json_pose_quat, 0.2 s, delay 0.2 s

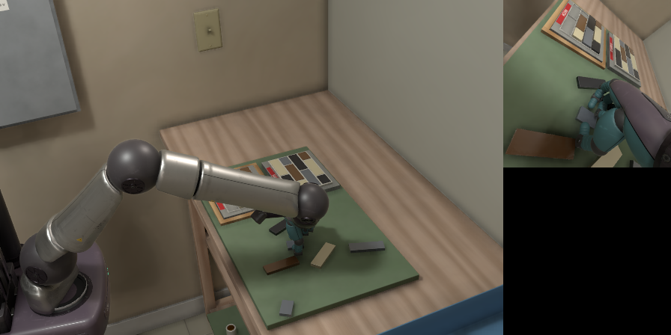R 596 -2 20, 0 0 -100, 7 100 0, 15, tips 17 26 106, 17 68 108, 6 44 75, -10 40 67, -22 39 60. Base. Camera 344 -1052 969, 13 82 -56, 98 -20 -7
{"arm": {"position": [0.596, -0.002, 0.020], "rotation": [0.001, -0.037, -0.999, 0.001], "gripper": 0.015, "thumb": [0.017, 0.026, 0.106], "index": [0.017, 0.068, 0.108], "middle": [0.006, 0.044, 0.075], "ring": [-0.010, 0.040, 0.067], "little": [-0.022, 0.039, 0.060]}, "base": [0.000, 0.000, 0.000]}

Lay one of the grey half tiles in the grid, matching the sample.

{"arm": {"position": [0.596, -0.003, 0.019], "gripper": 0.008, "thumb": [0.017, 0.031, 0.106], "index": [0.017, 0.063, 0.108], "ring": [-0.010, 0.040, 0.066], "little": [-0.021, 0.039, 0.059]}}
